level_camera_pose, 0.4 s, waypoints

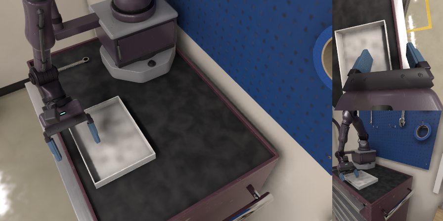R -220 600 365, 35 71 -60, -87 0 -50, 84. Camera 1614, -1 79 62, 100 1 0
R445650341535571440413500450084

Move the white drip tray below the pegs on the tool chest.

R445655341535571439413500450032
